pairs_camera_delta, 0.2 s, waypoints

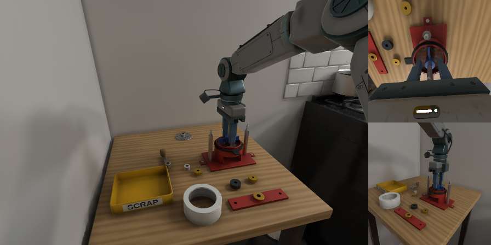R 152 47 651, 4 92 40, -23 -38 90, 38. Camera 407, -4 -91 -41

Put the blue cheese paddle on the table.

position x=+1 y=+0 z=+1 grip=-25
